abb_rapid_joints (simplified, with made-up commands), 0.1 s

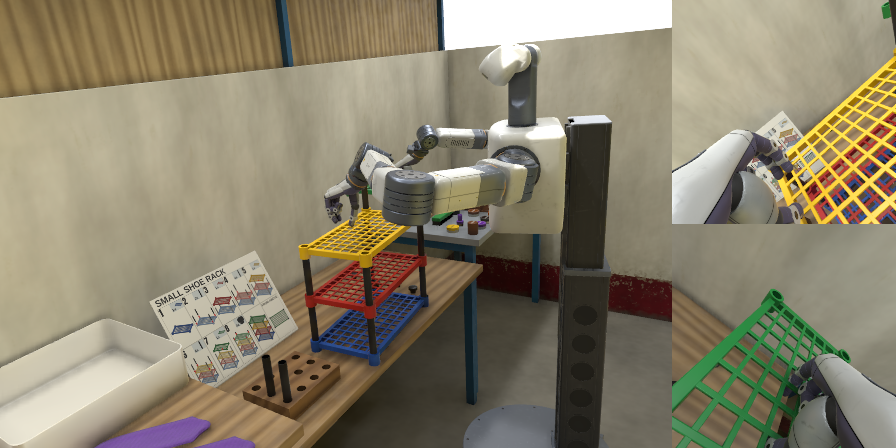R joints -5 82 11 119 60 -72 46, 480 -449 353, 0 0 -100, 96 -28 0, 32, tips 17 13 124, 16 76 125, 6 45 62, -10 43 56, -22 42 51. L joints 101 59 -92 125 67 -62 53, 517 159 421, 10 -7 -99, -93 36 -12, 34, tips 15 -22 125, 23 -72 126, 6 -71 125, -10 -40 66, -22 -39 59. Torso joints 706. Base. Camera 50 1474 848, 33 -89 -30, -94 -32 -10
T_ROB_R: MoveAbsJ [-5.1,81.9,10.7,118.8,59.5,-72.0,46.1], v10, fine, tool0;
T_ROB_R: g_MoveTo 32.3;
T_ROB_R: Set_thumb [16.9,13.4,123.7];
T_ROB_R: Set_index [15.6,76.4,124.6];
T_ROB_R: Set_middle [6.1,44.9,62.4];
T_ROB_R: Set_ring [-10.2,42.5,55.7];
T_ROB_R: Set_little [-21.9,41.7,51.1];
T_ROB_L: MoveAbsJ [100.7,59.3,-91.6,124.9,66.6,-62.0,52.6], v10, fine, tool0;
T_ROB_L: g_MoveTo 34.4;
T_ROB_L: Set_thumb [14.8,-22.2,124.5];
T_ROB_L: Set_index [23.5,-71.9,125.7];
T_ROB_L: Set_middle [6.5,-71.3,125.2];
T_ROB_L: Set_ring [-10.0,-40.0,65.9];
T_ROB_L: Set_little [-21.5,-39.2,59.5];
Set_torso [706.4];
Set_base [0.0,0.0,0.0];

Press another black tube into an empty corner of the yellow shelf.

T_ROB_R: MoveAbsJ [-5.1,82.0,10.7,118.9,59.6,-72.1,46.1], v10, fine, tool0;
T_ROB_R: g_MoveTo 17.2;
T_ROB_R: Set_thumb [17.1,30.6,121.6];
T_ROB_R: Set_index [17.1,60.5,122.0];
T_ROB_R: Set_middle [6.1,45.0,62.4];
T_ROB_R: Set_ring [-10.6,42.1,56.0];
T_ROB_R: Set_little [-21.4,41.2,52.1];
T_ROB_L: MoveAbsJ [96.7,63.4,-93.1,121.8,62.2,-60.6,53.4], v400, fine, tool0;
T_ROB_L: g_MoveTo 34.8;
T_ROB_L: Set_thumb [15.1,-22.2,124.6];
T_ROB_L: Set_index [23.7,-72.3,125.8];
T_ROB_L: Set_middle [6.4,-72.0,125.2];
T_ROB_L: Set_ring [-10.3,-40.0,65.4];
T_ROB_L: Set_little [-21.3,-39.2,59.5];
